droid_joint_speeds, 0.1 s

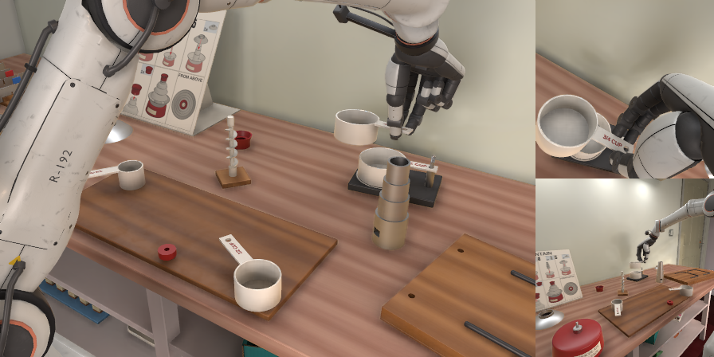R joints 20 29 73 3 53 -37, 766 -186 158, -2 7 -100, 100 -8 -3, 17, tips 20 48 176, 33 85 178, 9 86 178, -14 61 80, -31 59 72. Torso joints 388. Base. Camera -107 -448 553, 73 46 -50, 53 -85 0

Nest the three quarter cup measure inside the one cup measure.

[0.18, 0.62, -0.90, 0.24, 0.51, -0.89, 0.98, 0.000, 0.000, 0.000, 0.000, 0.000, 0.000, 0.000, 0.000, 0.000, 0.000, 0.000, 0.000, 0.000, 0.000, 0.000, 0.000, 0.000, 0.000, 0.00]
